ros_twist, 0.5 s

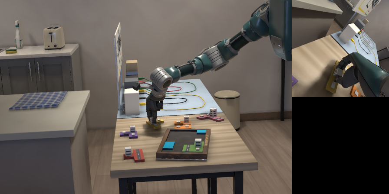R 567 -249 33, 0 1 -100, 24 -97 -1, 17, tips 14 27 124, 24 59 125, 7 60 125, -10 41 58, -22 40 53. Base. Camera 599 1691 604, 0 -97 -24, -100 2 -5

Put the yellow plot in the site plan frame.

twist: {linear: {x: -0.020, y: 0.074, z: 0.083}, angular: {x: -0.01, y: 0.01, z: 0.69}}
gripper: {position: 0.003}
thumb: {thumb_x: 0.000, thumb_y: 0.000, thumb_z: 0.000}
index: {index_x: 0.000, index_y: 0.000, index_z: 0.000}
middle: {middle_x: 0.000, middle_y: 0.000, middle_z: 0.000}
ring: {ring_x: 0.000, ring_y: 0.000, ring_z: 0.000}
little: {little_x: 0.000, little_y: 0.000, little_z: 0.000}
cmd_vel: {linear: {x: 0.000, y: 0.000}, angular: {z: 0.000}}
